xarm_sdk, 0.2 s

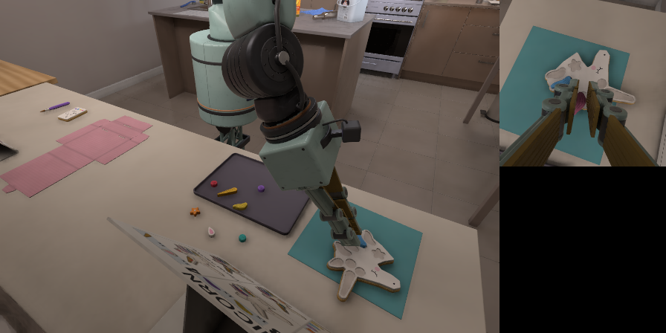R 673 -586 81, 50 13 -86, 12 -99 -8, 14. Camera 677 -951 486, -40 67 -62, 86 51 0
arm.set_servo_cartesian([672.9, -585.9, 81.0, -174.5, -30.8, 4.3])
arm.set_gripper_position(66)

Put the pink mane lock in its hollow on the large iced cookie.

arm.set_servo_cartesian([677.9, -585.0, 79.0, -175.9, -25.5, -3.1])
arm.set_gripper_position(46)
